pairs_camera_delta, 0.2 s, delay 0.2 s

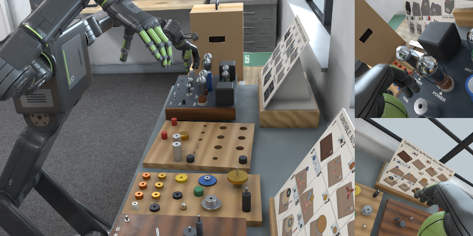R -74 -139 973, 7 90 42, 92 11 -38, 96, tips 15 -12 123, 21 106 124, 4 106 125, -13 107 122, -28 104 102. L 63 -224 1867, 8 90 42, -57 39 -72, 39, tips 14 -20 124, 24 -74 125, 6 -74 125, -10 -40 66, -21 -39 59. Base. Camera 735, -7 -90 -42

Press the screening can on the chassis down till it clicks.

R: position x=+0 y=+0 z=+0 | L: position x=+0 y=-4 z=-2 grip=-5 thumb thumb_x=+1 thumb_y=-4 thumb_z=+0 index index_x=+0 index_y=+4 index_z=+0 middle middle_x=+0 middle_y=+4 middle_z=+0 ring ring_x=+0 ring_y=+0 ring_z=+0 little little_x=+0 little_y=+0 little_z=-1 | base forward=+0 left=+0 turn_left=+0.0
